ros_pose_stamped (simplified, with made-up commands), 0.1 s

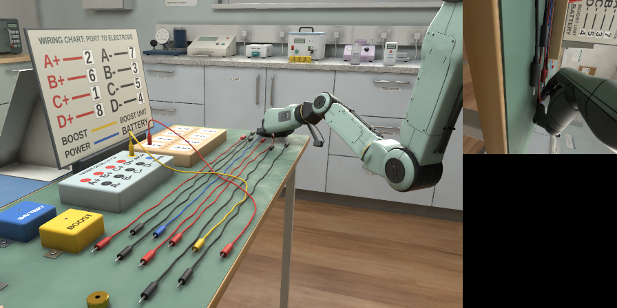R 537 -427 726, 34 -76 -55, 93 36 7, 0, tips 21 44 129, 24 68 131, 8 54 76, -14 51 67. Base. Camera 235 881 1084, 31 -90 -30, -94 -33 1
pose: {position: {x: 0.5373, y: -0.4266, z: 0.7264}, orientation: {x: 0.512, y: 0.716, z: -0.241, w: 0.408}}
gripper: {position: 0.0000}
thumb: {thumb_x: 0.0210, thumb_y: 0.0437, thumb_z: 0.1285}
index: {index_x: 0.0244, index_y: 0.0684, index_z: 0.1306}
middle: {middle_x: 0.0082, middle_y: 0.0541, middle_z: 0.0761}
ring: {ring_x: -0.0138, ring_y: 0.0511, ring_z: 0.0674}
base: {forward: 0.0000, left: 0.0000, turn_left: 0.000}

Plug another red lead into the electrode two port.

pose: {position: {x: 0.5366, y: -0.4218, z: 0.7426}, orientation: {x: 0.513, y: 0.718, z: -0.240, w: 0.405}}
thumb: {thumb_x: 0.0245, thumb_y: 0.0594, thumb_z: 0.1197}
index: {index_x: 0.0281, index_y: 0.0515, index_z: 0.1212}
middle: {middle_x: 0.0082, middle_y: 0.0542, middle_z: 0.0761}
ring: {ring_x: -0.0143, ring_y: 0.0515, ring_z: 0.0676}
base: {forward: 0.0001, left: 0.0000, turn_left: 0.000}
